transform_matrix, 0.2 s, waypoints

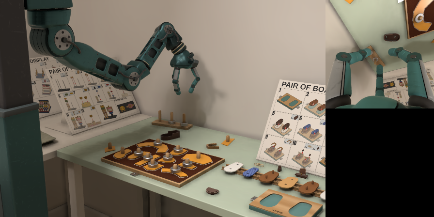R 643 -70 952, -1 0 -100, -63 77 1, 49, tips 0 -33 152, 28 16 152, -29 17 152. Base. Camera -736 -1102 1349, 74 61 -27, 63 -77 -1
matrix: -0.774 -0.633 -0.009 0.643 -0.633 0.774 0.002 -0.070 0.006 0.007 -1.000 0.952; gripper: 0.049; thumb: 0.000 -0.033 0.152; index: 0.028 0.016 0.152; middle: -0.029 0.017 0.152
base: 0.000 0.000 0.000

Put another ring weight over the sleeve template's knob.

matrix: -0.766 -0.643 -0.002 0.689 -0.643 0.766 0.001 -0.040 0.001 0.002 -1.000 0.963; middle: -0.029 0.016 0.152
